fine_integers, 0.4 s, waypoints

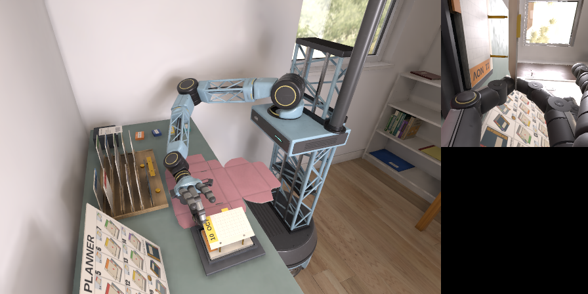R 581 362 91, -9 99 -11, 3 11 99, 0, tips 0 -11 175, 30 95 176, 0 9 178, -30 95 175. Base. Camera 728 865 717, -31 -78 -55, -94 35 3
58085,36205,9141,589,-22758,-20412,0,0,-1055,17493,3034,9478,17589,0,873,17755,-3034,9507,17546,0,0,0

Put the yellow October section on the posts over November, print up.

58053,36253,7929,577,-22748,-20414,45,0,823,16539,3034,9560,17571,0,-2067,16099,-3034,9550,17543,0,0,0
